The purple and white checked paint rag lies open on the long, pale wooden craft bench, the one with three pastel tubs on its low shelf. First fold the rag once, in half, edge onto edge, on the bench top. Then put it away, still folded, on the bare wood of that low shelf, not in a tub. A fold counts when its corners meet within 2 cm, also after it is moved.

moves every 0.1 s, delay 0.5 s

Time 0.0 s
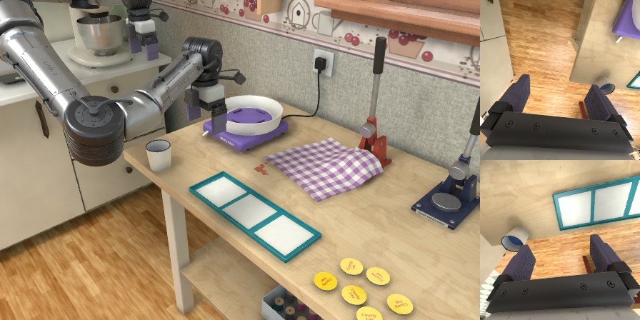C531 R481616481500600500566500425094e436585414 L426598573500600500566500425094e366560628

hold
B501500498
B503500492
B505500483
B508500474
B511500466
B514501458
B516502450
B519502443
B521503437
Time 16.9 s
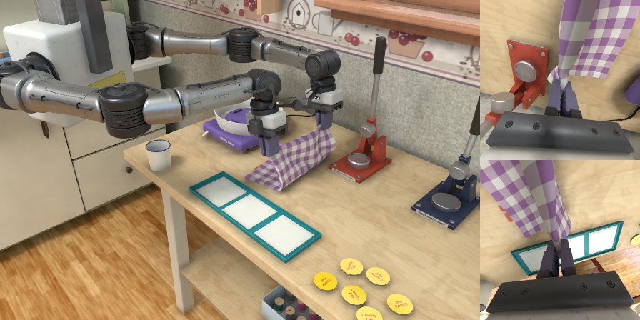C531 R522635475514598484565479427008e440593453 L565635513511599487435517574005e506593581

R501499500
hold
hold
hold
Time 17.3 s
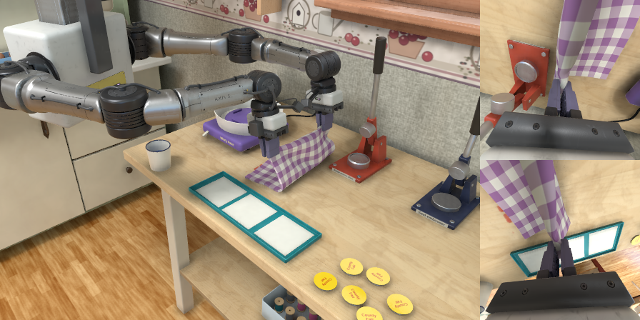C531 R522635475514598484564479427008e440593453 L565635513511599487435517574005e506593580

hold
R501504501502497502500 L497505506501497501500
R502511503504493504500 L493511513503493503500
R501522508507488507500 L486522525505489506500
R498532513508487509500 L479531531506487508500
R489539517508490509500 L475539531506490507500
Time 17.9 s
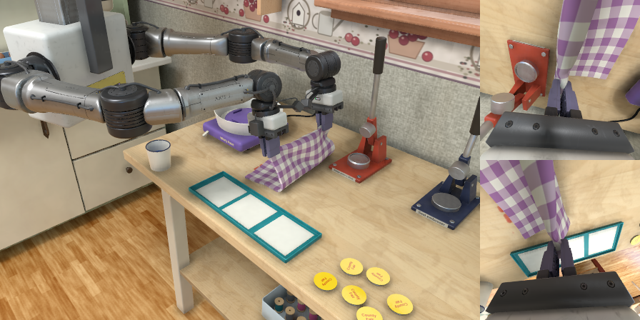C531 R523635475514598484565479427008e440592454 L565635513511599488435517574005e506593580

R481540518506495507500 L474540525505495506500
R481533513 L480533516503498504500e500512519
R487522507501500502500 L488522508
R495510503 L496510503
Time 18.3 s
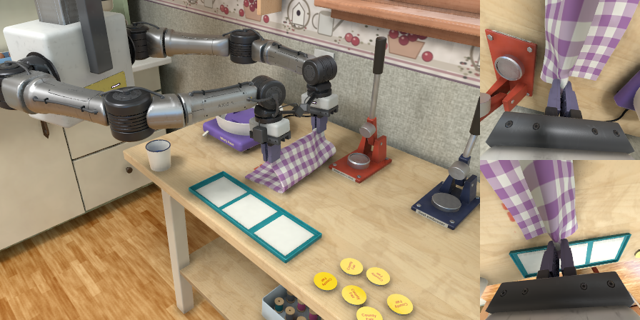C531 R523643478506600494576491435007e442598457 L560643522506600495425508565005e508597589

R500503501
hold
hold
R501500499500499500500 L498500501500498500500
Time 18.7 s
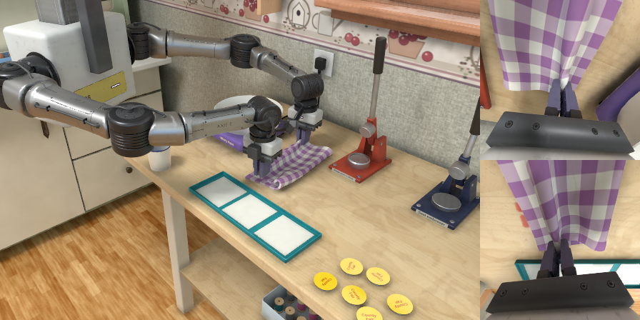C531 R516657484500600500579500439007e440606456 L552657529500600500421500562005e508603598

R503500499500497500540 L498500503500497500540
R503499499500497500540 L499500503500498500540
R501499500500499500540 L500500501500499500540
R500500500500500500540 L500500500500500501540
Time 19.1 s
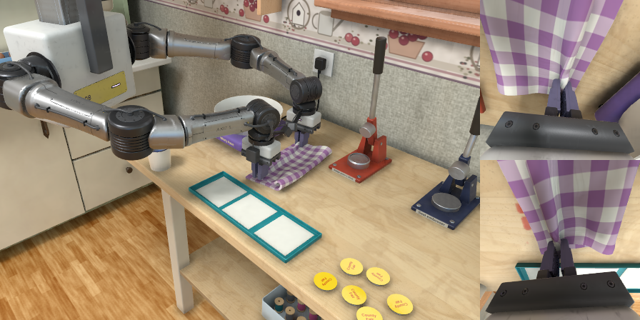C531 R516658485500600500579500439007e440607456 L552658530500600500421500562005e508603598

R500500500500500500534 L500500499500500501539
R500500500
hold
hold
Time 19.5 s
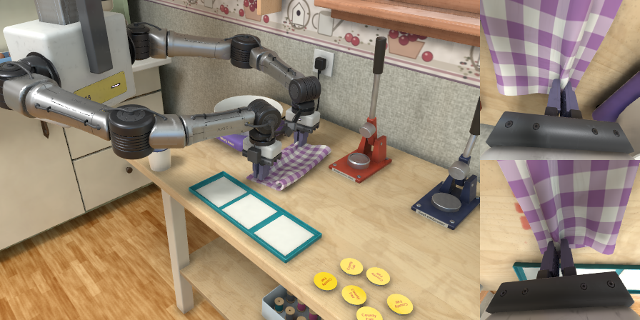C531 R517657484500600500581500441023e440607456 L551658531500600500420500559018e508603600

hold
hold
R500499500 L500499500
R500492500 L500492500
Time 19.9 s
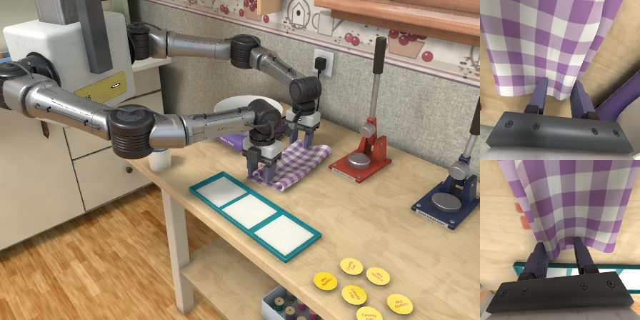C531 R517657484500600500581500441052e440607456 L551658530500600500420500559052e508603599

R500484500500502500500 L500483500500500499500
R500475499500508500500e499485496 L501470500499498498500
R500471499501517500500e500483496 L502463500497495496500
R500480499501528500500e498489496 L502468498495492494500
R499495500502536500500e499500497 L503479498493490492500
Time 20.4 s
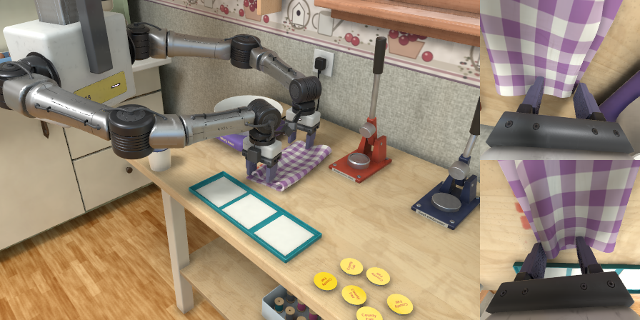C531 R517656484499600500581500441052e440606456 L551657530500600500420500559052e508603599

R498503500502540500500e499504497 L502485498492488491500
R498504500502541500500 L502485499493488491500
R499504499502540501500 L503485499493488492500
R499504499502540501500 L504484498492489491500
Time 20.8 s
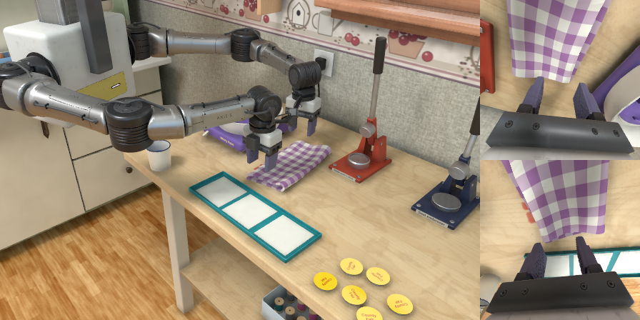C531 R517646484500600501559501420052e440601455 L552643530507600495415508552052e508597603

R499503499502541500500e497504495 L504484498492489491500
R499503500502541500497 L503484498493488491500
R499503498502539500500 L503485499493489492500
R499504498502535500500e497504495 L503487499493490492500
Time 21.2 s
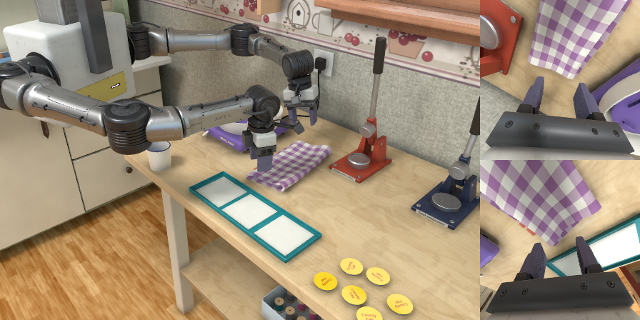C531 R516648484501600504506504400052e439603453 L553636529521597486410524535052e508595608

R499508499501525500500e497503496 L502491500495493494500
R499511501501514500500 L501495500498496497500
R500509500501506500500
hold
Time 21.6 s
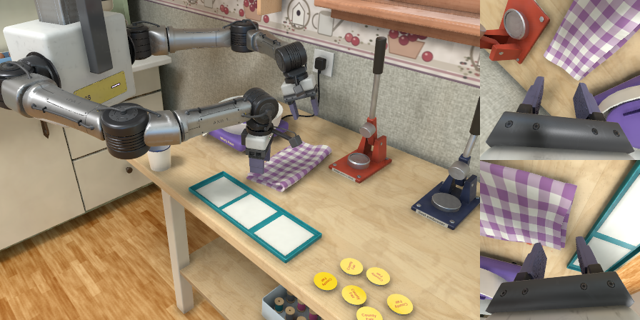C531 R516649483504600505451506413049e438605452 L554630529535592481409539517052e507593613

L500500500500500500500
hold
R500500501
R501504502500499500500
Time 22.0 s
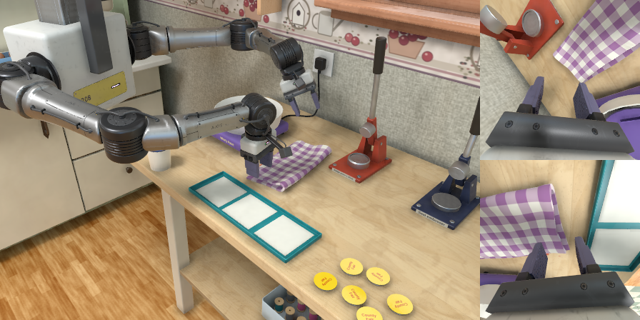C531 R516653483505600506435507424049e437607451 L555628529540589480410543511052e507593614

R503508502500498500500
R505515503500497500500
R505519504500497500500
R503517503
R501511501
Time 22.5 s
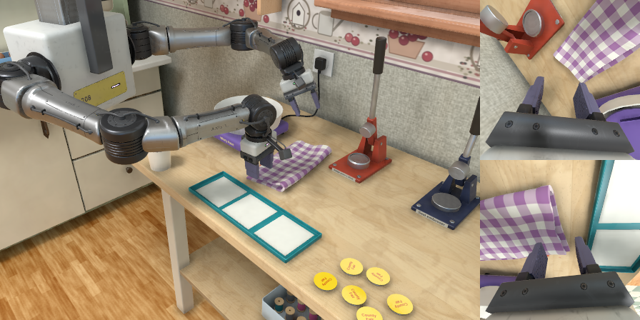C531 R516653483505600506435507424049e438607451 L555628529540589480410543511052e507593614

R500506500 L500500499
hold
hold
R500502500499500500491
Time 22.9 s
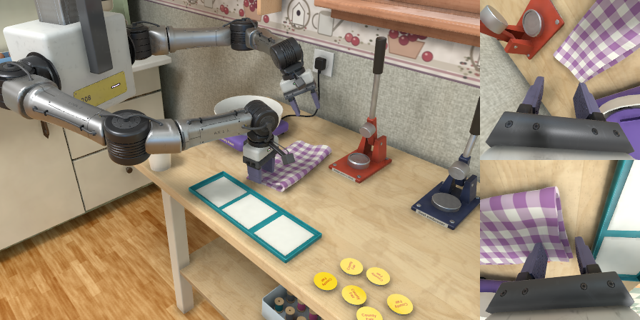C531 R518660485504600506438507422049e439610454 L555628529540589480410543511052e507593614

hold
hold
hold
R499503500500500501490
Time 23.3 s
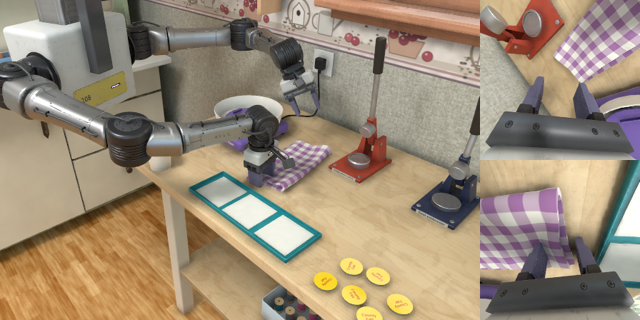C531 R518661485505600506438508422049e439611454 L555628528540589480410543511052e507593614

R500503500
R500503501499500501490
R501503502499500500490
R501503503499500500490
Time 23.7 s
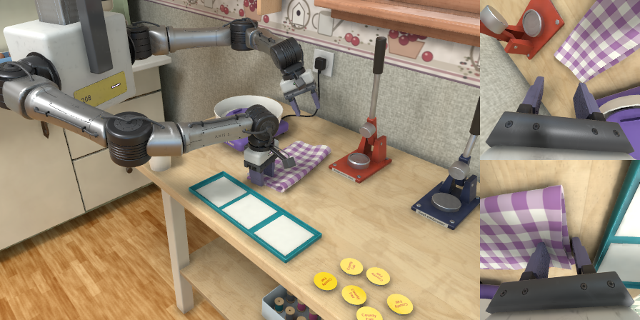C531 R518660485505600506438508422040e439611454 L555628529540589480410543511052e507593614

R502503503500500501490
R502503503500500501493
R502503504500500500494
R502503505499500500495
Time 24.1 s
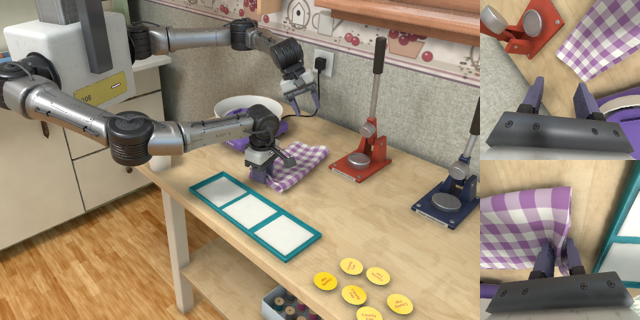C531 R519660486505600506439508421017e439611455 L555628528540589480410543511052e507593614

R502504505500500501495
R502504504
R501503503500500500500
hold
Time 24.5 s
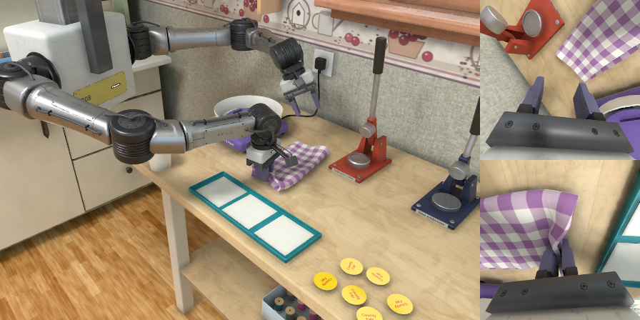C531 R520660487505600506439508421009e440611457 L555628528540589480410543511052e507593614

R499498501
R499491501501500499500
R499479500503500498500
R499467499504500497500e497484487
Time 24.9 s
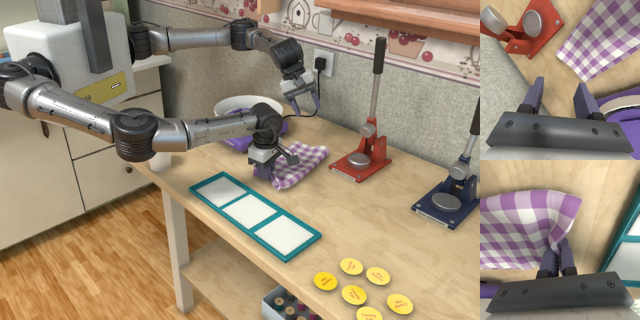C531 R521660488504600506439507421008e441611459 L555628528540589480410543511052e507593614

R499461498504500497500e497480487
R499462498504500497500
R499471499504500498500
R500482500
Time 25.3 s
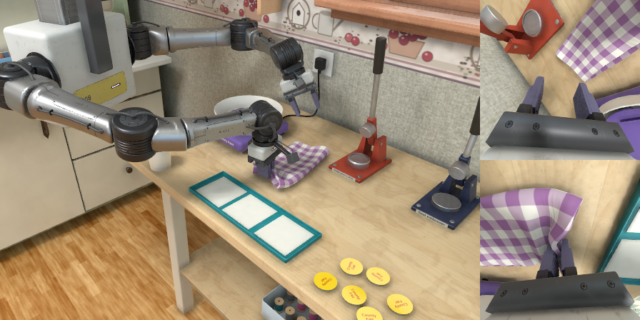C531 R520656488506600508439510421008e441609457 L555628529540589480410543511052e507593614

R500492501
hold
R500500500
hold
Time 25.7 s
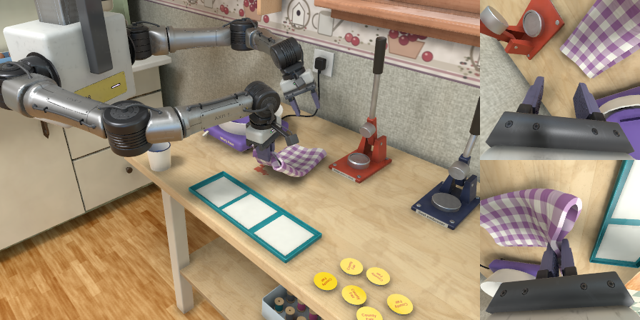C531 R520641488510599514439517422008e439602453 L555628528540589480410543511052e507593614

R500499499 L499500500499500500500
R500493499501500499500 L494500500497500503500
R500484499 L488500501495501506500
R499469499502500498500e500494498 L482500500492501508500e497501513
R498455498503500498500e498478494 L479500500490501509500
R498446498504500497500e496469493 L478499501490501510500
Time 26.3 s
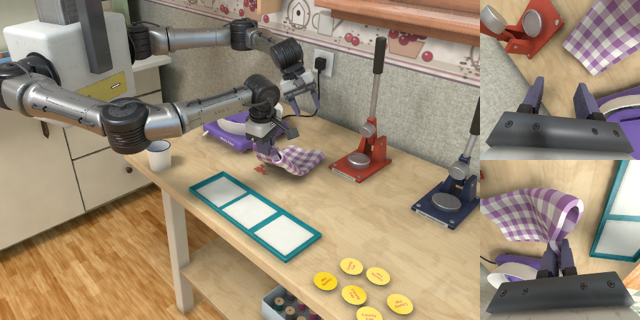C531 R520639488510599514439517422008e439601453 L555628528540589480410543511052e507593614

R498442497504500497500 L478499500490501511500
R495443495503499497500 L478499500489501511500
R489443491503496496500 L477499501489501510500
R479451483502492495500 L477499501490501510500
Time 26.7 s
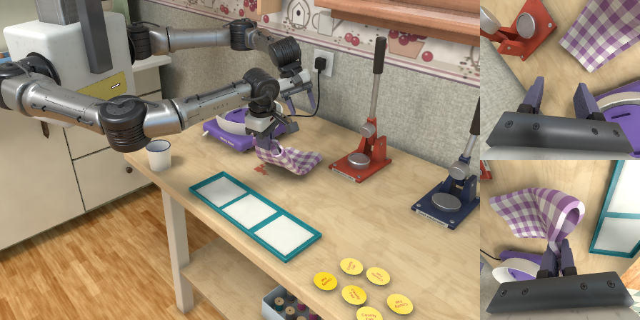C531 R520630487512598516440520423008e439597451 L549628529532590471407536508052e506594619

R468461474501488494500 L478499500490501510500
R459476466499484493500e466497456 L480499500491501509500
R453489462497481493500e459504452 L484500500493501508500
R450498460496479493500e455510453 L491500500496501505500
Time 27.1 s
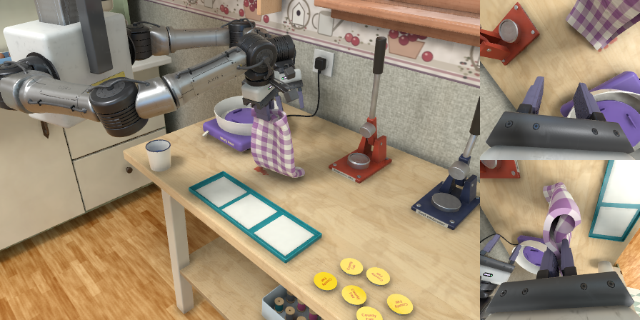C531 R518606486517596521442527423008e436585448 L540627529518589458403522505052e505597626

R449503460496479493500 L497500500
R449506459496478493500
R448508460496477493500
R448513461495477493500
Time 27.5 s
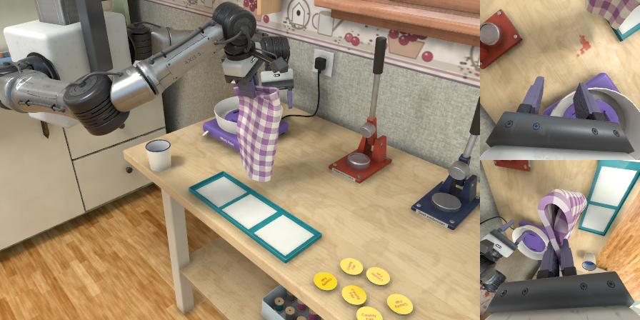C531 R501592472522595524463531412007e423583432 L530627530505584445400508504052e503600632

R448517463494476493500
R449522465493475493500e441516476
R450526467492474492500
R451531469492474492500
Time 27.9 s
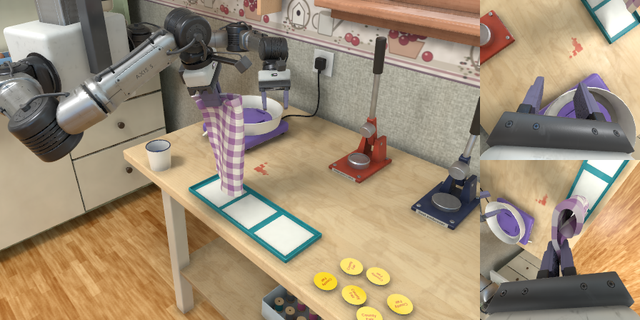C531 R483593458524594525491528405007e403589416 L530627530503583444400507505052e503600632

R452535472491474493500
R454539474490473493500
R455541475490473492500
R455542476490473492500
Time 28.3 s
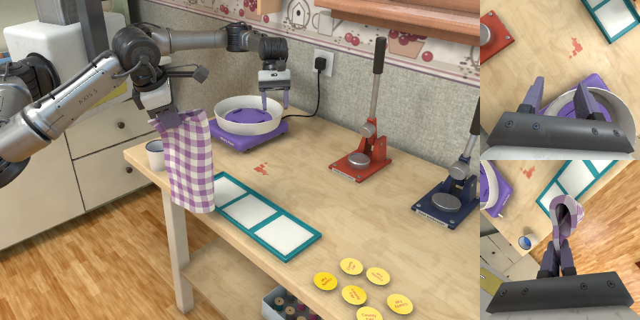C531 R458602442526593525531517406007e378596406 L530627530503583444400507505052e503600632

R455542477490473493500
R456541477490473493500
R456541477490473492500
R456542477490473492500
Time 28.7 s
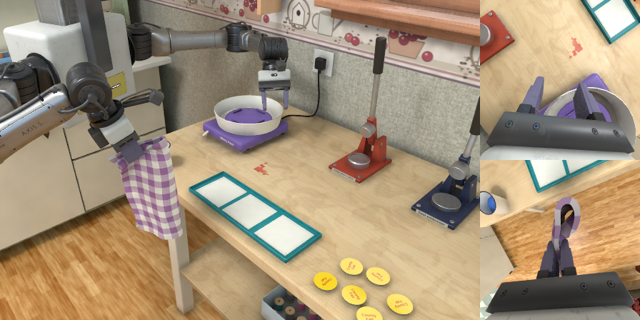C531 R439617431527593523564500424007e351602404 L530627530503583444400507505052e503600632

R456542477490473492500 L500500500
R456541477490473492500
R456541477489473492500
R456541477489473492500
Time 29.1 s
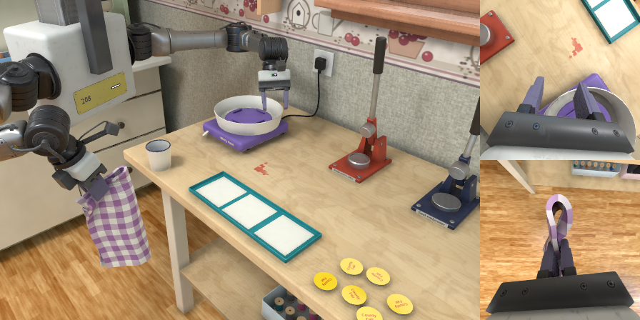C531 R422632423529594520585485450007e325599409 L530627530503583444400507505052e503600632

R457541478490473492500e481488513
R459538479490475492500
R464534481491477493500
R473525486493483495500
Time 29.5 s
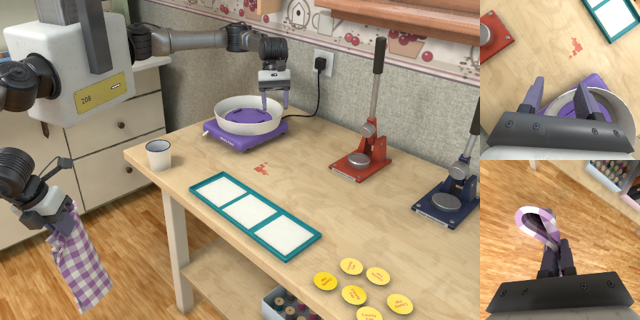C531 R404650414532593519595470488007e309588417 L530627530503583444400507505052e503600632

R483516491496489497500
R492507496498494499500
hold
R501500500
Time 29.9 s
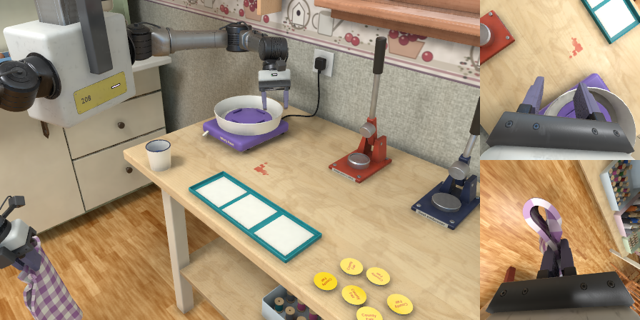C531 R384668404536592518587460530007e302584422 L530627530503583444400507505052e503600632

hold
hold
hold
hold
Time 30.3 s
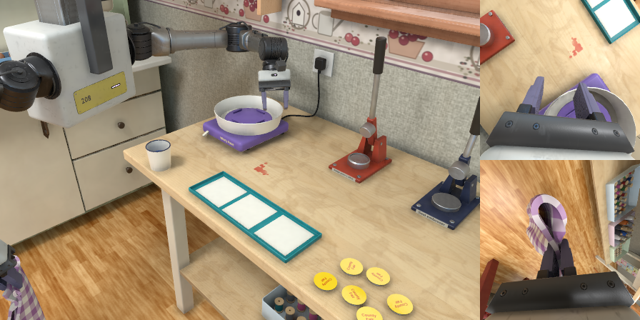C531 R379672402537591518582459540007e301584423 L530627530503583444400507505052e503600632

hold
B500499502
B499497510
B498495522
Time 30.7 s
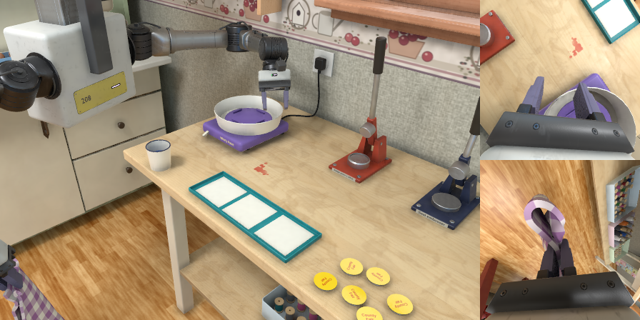C531 R380672402536591518582459540007e302584422 L530627530503583444400507505052e503600632

B497492536
B496489547
B494486558
B493484566
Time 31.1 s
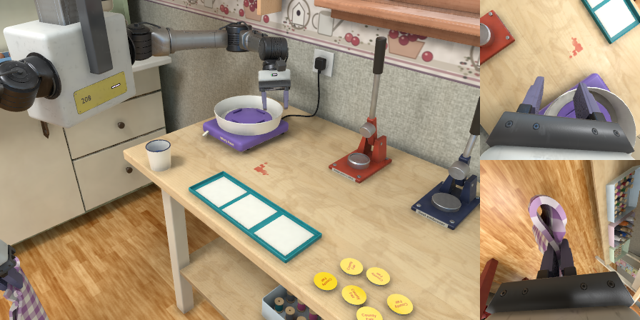C531 R380672402536591518582459541007e303584421 L530627530503583444400507504052e501600633

B491482573
B489482577
B488482580
B487482580
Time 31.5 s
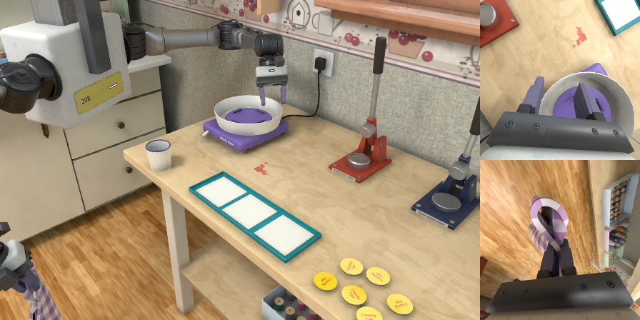C531 R394672401534591522577459549007e317584410 L529627545509583445400507493052e487600645

B486483579
B486485576
B487488569
B488490561
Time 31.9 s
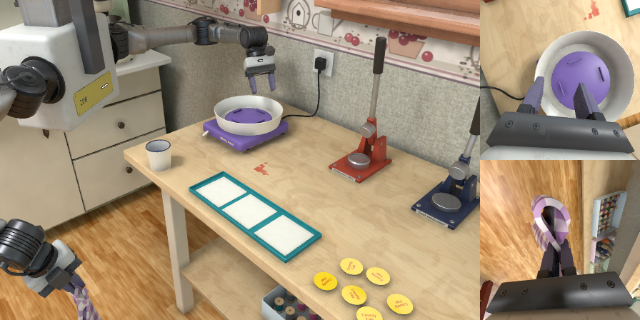C531 R419672403529591529565459565007e342584395 L520627572521583448404507472052e457600662

R500500501500500499500 B489492552
B491494541
B494496529
B497497516
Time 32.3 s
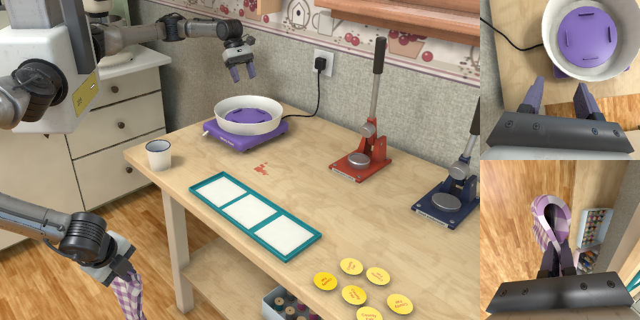C531 R443672412521591535548459578007e369584388 L503627599532583454413507451052e422600673

hold
hold
hold
hold
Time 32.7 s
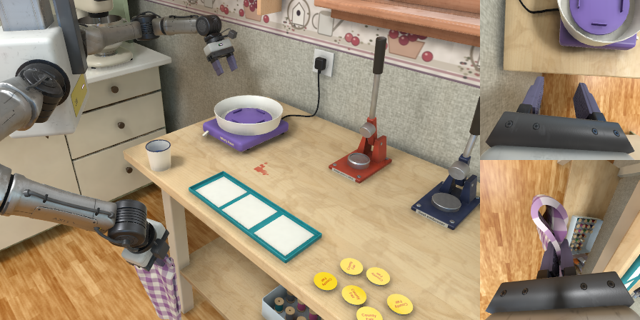C531 R456673422517591537537459583007e384584387 L489627616538583459421507440052e402600677

hold
hold
hold
hold
